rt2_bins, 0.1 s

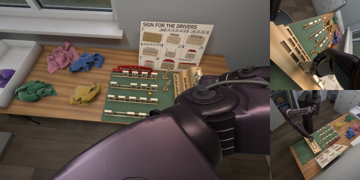R 134 -452 179, 16 -44 -88, 60 76 -27, 8, tips 13 31 105, 19 52 104, 3 52 104, -8 34 55, -18 33 50. Base. Head -32 64. Camera 101 -36 656, 37 -23 -90, -53 -85 0

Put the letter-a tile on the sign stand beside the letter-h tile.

0 128 128 126 127 127 128 255 128 128 128 128 128 128 128 128 128 128 128 128 128 128 128 128 128 128 128 128
